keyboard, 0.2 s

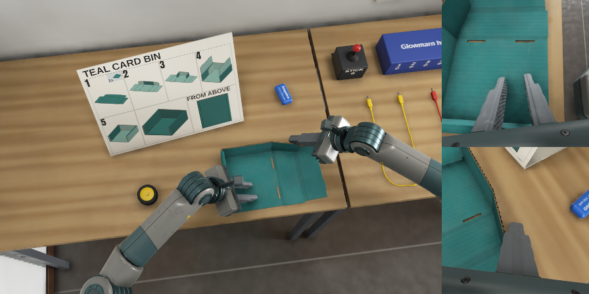R 218 1253 491, -57 77 29, 45 0 89, 0. L 83 1277 339, 55 81 19, 33 0 -94, 28. Base. Camera 2096, 0 94 35, 100 0 0

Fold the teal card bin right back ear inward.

R> a4 s20 e8
